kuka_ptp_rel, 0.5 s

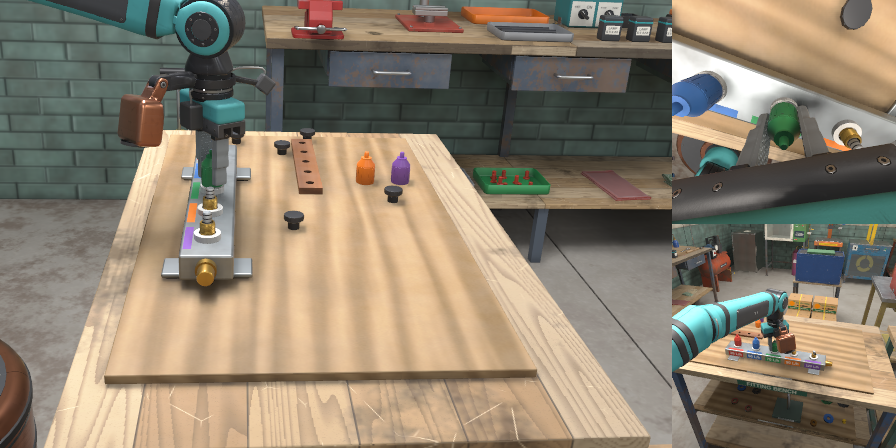R joints 11 2 100 0 78 132, 665 -112 87, 0 0 -100, 60 -80 0, 31. Camera 789 -1309 525, 5 92 -40, 100 -4 5

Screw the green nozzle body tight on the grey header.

PTP_REL {A1 0.00, A2 -0.03, A3 -0.05, A4 0.04, A5 0.05, A6 23.19}
GRIP(25.1)
